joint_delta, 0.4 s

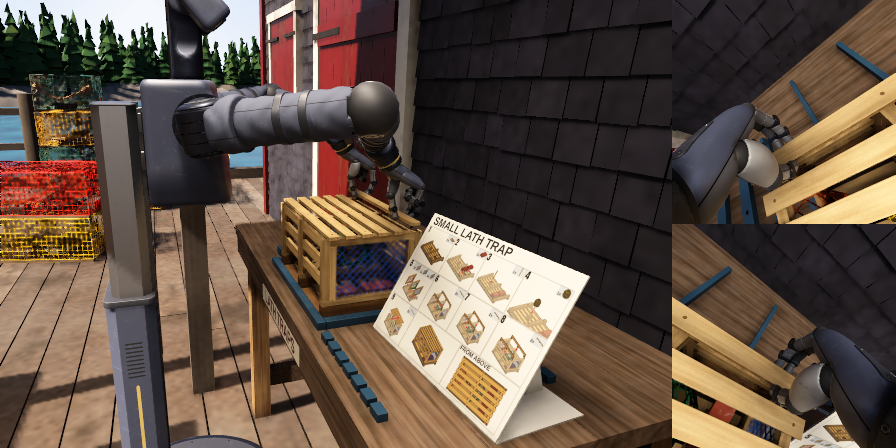R joints 101 41 -109 113 59 -67 80, 543 -134 234, -5 0 -100, 100 3 -5, 21, tips 15 27 124, 24 63 125, 6 63 125, -10 43 56, -22 41 51. L joints 100 42 -107 115 58 -70 82, 537 140 233, -5 0 -100, -100 -2 5, 21, tips 15 -28 124, 23 -64 126, 6 -64 125, -10 -43 56, -22 -42 51. Torso joints 820. Base. Camera -2 -1225 545, 31 91 -27, 95 -32 2

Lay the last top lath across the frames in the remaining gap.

R499499500499500500500485t502519494i499492497m499489496r500500500l500500500 L498502499504492500505485t502480494i499510497m500510496r500500500l500500500 B500500500
